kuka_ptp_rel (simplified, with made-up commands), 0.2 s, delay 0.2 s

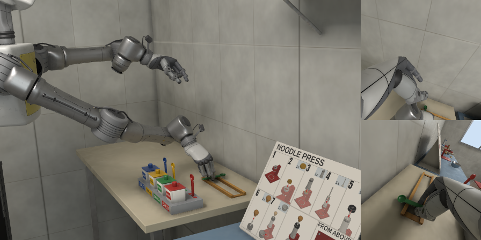R joints 59 2 -69 44 20 -86 137, 769 -28 19, 26 9 -96, 33 -94 0, 1, tips 16 37 134, 17 62 135, 6 47 79, -11 43 70. L joints 81 45 -74 123 33 -96 158, 684 40 400, 55 -46 -70, -65 -76 0, 17, tips 15 -27 134, 16 -74 135, 7 -47 80, -11 -43 71. Torso joints 793. Base. Camera 543 -1687 612, 7 98 -21, 99 -8 -6

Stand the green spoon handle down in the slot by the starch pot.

R: PTP_REL {A1 -0.67, A2 2.31, A3 1.33, A4 5.47, A5 -1.03, A6 -2.55, A7 0.22}
R: GRIP(0.0)
R: SET_middle({middle_x 0.1, middle_y 0.3, middle_z -2.4})
R: SET_ring({ring_x 0.0, ring_y 0.0, ring_z -1.2})
L: PTP_REL {A1 0.01, A2 -0.63, A3 0.95, A4 -1.42, A5 2.67, A6 1.47, A7 -1.31}
L: GRIP(16.7)
